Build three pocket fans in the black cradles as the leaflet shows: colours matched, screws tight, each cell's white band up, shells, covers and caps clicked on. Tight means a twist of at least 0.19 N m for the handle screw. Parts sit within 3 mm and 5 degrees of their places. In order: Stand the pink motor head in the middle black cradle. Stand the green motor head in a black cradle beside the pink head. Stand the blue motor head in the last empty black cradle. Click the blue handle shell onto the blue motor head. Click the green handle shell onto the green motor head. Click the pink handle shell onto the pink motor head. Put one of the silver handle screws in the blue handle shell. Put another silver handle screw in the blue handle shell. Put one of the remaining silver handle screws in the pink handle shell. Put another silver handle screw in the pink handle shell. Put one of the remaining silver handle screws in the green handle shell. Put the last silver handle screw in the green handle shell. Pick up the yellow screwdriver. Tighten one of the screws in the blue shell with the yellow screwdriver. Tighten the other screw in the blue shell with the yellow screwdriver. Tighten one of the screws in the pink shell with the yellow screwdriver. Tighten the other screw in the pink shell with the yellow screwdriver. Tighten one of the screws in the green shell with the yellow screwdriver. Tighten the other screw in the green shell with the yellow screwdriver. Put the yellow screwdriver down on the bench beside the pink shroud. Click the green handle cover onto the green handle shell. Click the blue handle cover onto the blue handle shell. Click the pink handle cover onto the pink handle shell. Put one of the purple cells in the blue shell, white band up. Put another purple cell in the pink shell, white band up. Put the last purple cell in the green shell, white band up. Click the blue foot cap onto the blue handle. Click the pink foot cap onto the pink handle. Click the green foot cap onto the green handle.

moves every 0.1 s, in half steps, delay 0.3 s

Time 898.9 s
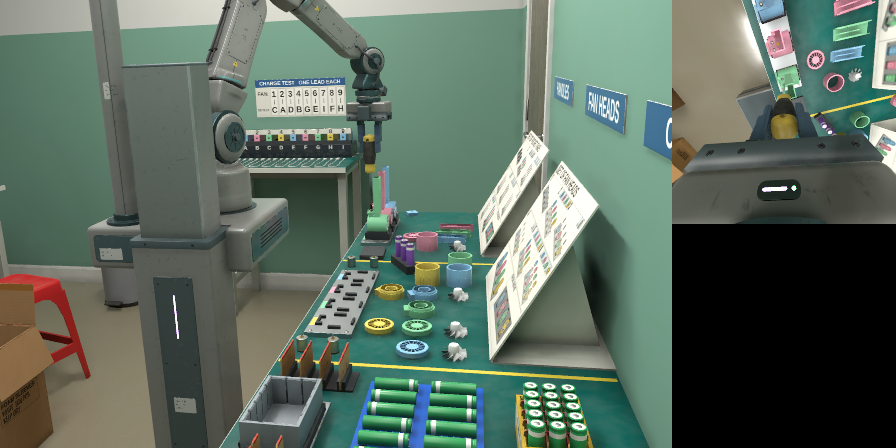C514 R523556678501600500582499443031e458448643

R501506496500620500500
R499506496500620500500
R499506496500622500500
R499506496500622500500e479516539
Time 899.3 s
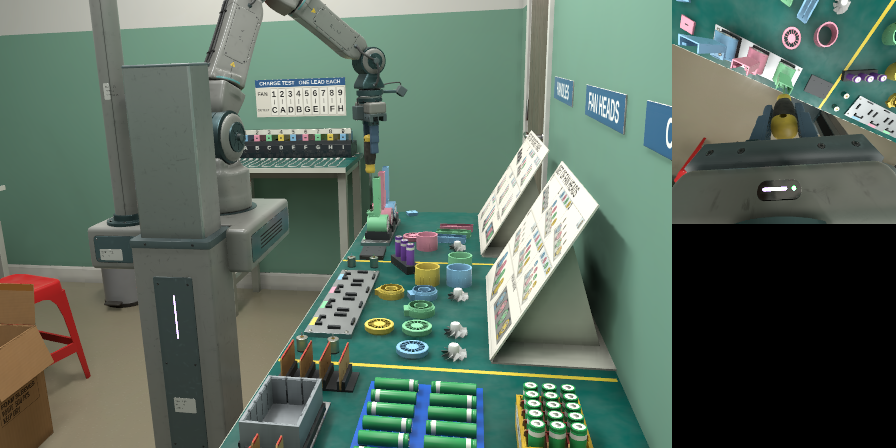C514 R523556678501600499512499401031e455450649

R497506496500622498500
R496506499498622498500
R496506499498622498500
R498506498500620500500
